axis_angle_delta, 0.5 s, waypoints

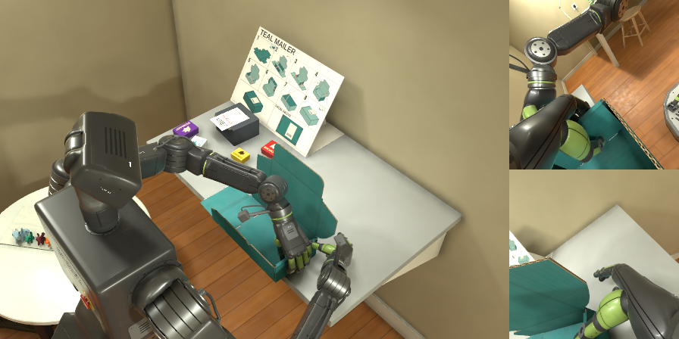R 554 -116 863, 15 92 -37, 91 -28 -32, 96, tips 15 -12 123, 24 106 124, 6 107 125, -10 40 66, -22 39 60. L 440 -93 832, 0 1 -100, 16 99 1, 24, tips 16 -28 123, 21 -67 125, 4 -67 124, -13 -69 122, -28 -68 109. Base. Camera -168 -710 2047, 45 55 -70, 77 -64 -1

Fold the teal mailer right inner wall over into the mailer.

right position: 0.0 0.0 0.0; thumb: 0.0 0.0 0.0; index: 0.0 0.0 0.0; middle: 0.0 0.0 0.0; ring: 0.0 0.0 0.0; little: 0.1 0.0 -0.1
left position: 0.0 -0.1 0.0; gripper: 0.5; thumb: 0.1 -1.6 -0.4; index: -0.1 1.3 -0.3; middle: 0.0 0.8 -0.1; ring: 0.0 0.3 -0.1; little: 0.0 0.5 0.0
base: 0.0 0.0 0.0
